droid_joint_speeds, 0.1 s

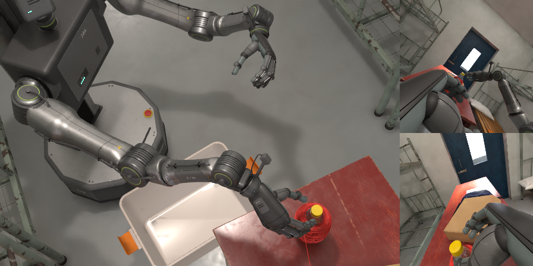R joints 80 26 45 6 -67 81, 1018 -330 1022, 68 40 -62, 51 -86 -1, 48, tips 18 24 148, 25 90 149, 5 89 149, -15 89 145, -33 93 130. L joints 50 21 86 94 -65 29, 719 66 976, -31 -94 -17, -90 34 -27, 66, tips 18 -14 148, 25 -98 150, 5 -98 149, -15 -99 145, -33 -101 130. Torso joints 470. Camera 1009 -769 2321, -24 39 -89, 93 35 -9

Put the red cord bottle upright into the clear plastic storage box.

[0.14, -0.07, -0.44, -0.06, 0.30, 0.02, 0.66, 0.000, -0.013, 0.000, 0.000, 0.000, 0.000, 0.000, 0.000, 0.000, 0.000, 0.000, 0.000, 0.000, 0.000, 0.000, 0.00, 0.00, 0.00, 0.00, 0.00, 0.00, 0.42, 0.000, 0.000, 0.000, 0.000, 0.000, 0.000, 0.000, 0.000, 0.000, 0.000, 0.000, 0.000, 0.000, 0.000, 0.000, 0.000]
